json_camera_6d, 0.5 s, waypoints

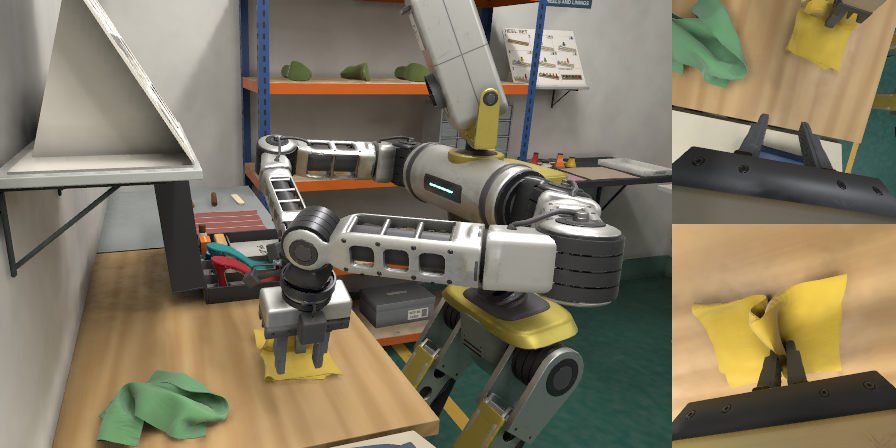R -68 222 1015, -2 95 30, -30 -29 91, 9. L -51 189 759, -12 83 55, 95 -7 31, 43. Base. Camera 531, 2 -95 -30
{"right": {"position": [-0.068, 0.222, 1.015], "rotation": [-0.954, 0.071, -0.290, -0.298, -0.293, 0.908], "gripper": 0.009}, "left": {"position": [-0.051, 0.189, 0.759], "rotation": [-0.298, -0.556, 0.776, 0.947, -0.073, 0.311], "gripper": 0.043}, "base": [0.000, 0.000, 0.000]}

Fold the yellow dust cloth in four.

{"right": {"position": [-0.067, 0.202, 1.009], "rotation": [-0.955, 0.074, -0.288, -0.297, -0.294, 0.908], "gripper": 0.005}, "left": {"position": [-0.051, 0.189, 0.759], "rotation": [-0.296, -0.557, 0.776, 0.948, -0.071, 0.310], "gripper": 0.043}, "base": [0.000, 0.000, 0.000]}
